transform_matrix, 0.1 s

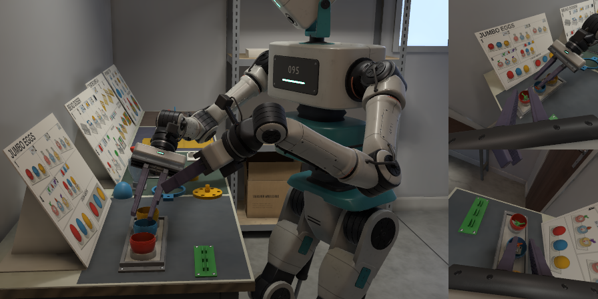R 643 81 878, 52 49 -70, 83 -50 27, 28. L 632 224 987, 45 -69 -57, -84 -55 0, 25. Base. Camera 1081 1181 1325, -50 -83 -24, -86 51 1
right matrix: 0.212 0.825 0.523 0.643 0.715 -0.496 0.492 0.081 0.666 0.270 -0.696 0.878; gripper: 0.028
left matrix: 0.316 -0.836 0.449 0.632 -0.478 -0.549 -0.686 0.224 0.820 0.002 -0.573 0.987; gripper: 0.025
base: 0.000 0.000 0.000

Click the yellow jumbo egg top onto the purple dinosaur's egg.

right matrix: 0.222 0.822 0.524 0.640 0.709 -0.505 0.493 0.063 0.670 0.262 -0.695 0.904
